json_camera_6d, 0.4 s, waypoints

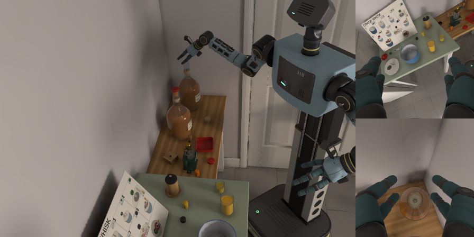R 38 -378 2005, -56 36 75, 47 -61 64, 60, tips 19 -38 131, 19 38 131, -19 38 131, -19 -38 131. L 406 193 1045, -69 41 59, 52 -28 80, 112, tips 19 66 131, 19 -66 131, -19 -66 131, -19 66 131. Base. Camera 1364, -11 -76 -64
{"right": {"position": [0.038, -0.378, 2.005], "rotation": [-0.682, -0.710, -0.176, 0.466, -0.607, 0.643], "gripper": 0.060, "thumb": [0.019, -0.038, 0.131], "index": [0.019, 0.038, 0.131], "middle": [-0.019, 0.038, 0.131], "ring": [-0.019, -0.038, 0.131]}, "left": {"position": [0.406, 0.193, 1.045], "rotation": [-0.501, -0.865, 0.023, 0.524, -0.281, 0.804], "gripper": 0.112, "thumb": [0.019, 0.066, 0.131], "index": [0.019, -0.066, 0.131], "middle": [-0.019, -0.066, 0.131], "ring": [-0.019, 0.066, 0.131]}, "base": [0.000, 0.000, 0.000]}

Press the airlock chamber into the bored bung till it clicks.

{"right": {"position": [0.037, -0.379, 2.005], "rotation": [-0.672, -0.717, -0.187, 0.467, -0.606, 0.644], "gripper": 0.024, "thumb": [0.019, -0.017, 0.131], "index": [0.019, 0.018, 0.131], "middle": [-0.019, 0.018, 0.131], "ring": [-0.019, -0.018, 0.131]}, "left": {"position": [0.407, 0.193, 1.045], "rotation": [-0.500, -0.866, 0.023, 0.524, -0.281, 0.804], "gripper": 0.112, "thumb": [0.019, 0.066, 0.131], "index": [0.019, -0.066, 0.131], "middle": [-0.019, -0.066, 0.131], "ring": [-0.019, 0.066, 0.131]}, "base": [0.000, 0.000, 0.000]}
